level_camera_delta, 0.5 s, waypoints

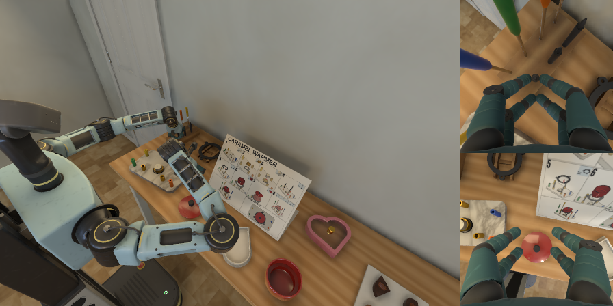R -128 673 596, 21 90 37, 88 0 -48, 46, tips 19 -31 131, 19 31 131, -19 32 131, -19 -31 131. L -279 784 991, 0 90 44, 100 0 0, 11, tips 19 12 131, 19 -15 131, -19 -8 131, -19 7 131. Base. Camera 874, 2 68 73, 100 -4 0

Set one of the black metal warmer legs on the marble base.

R501500499500500500501t500500500i500500500m500500500r500500500 L500499500499500500489t500487494i500520492m500516492r500484492 B500500500
